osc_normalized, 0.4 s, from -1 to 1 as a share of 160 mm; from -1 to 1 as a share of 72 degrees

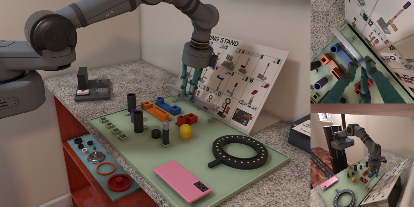R 669 -68 953, 0 20 -98, 100 0 0, 25. Camera -2 -810 1386, 52 74 -43, 82 -57 -1

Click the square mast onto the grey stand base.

[-0.136, 0.482, 0.210, -0.152, 0.132, 0.158, 0.73]
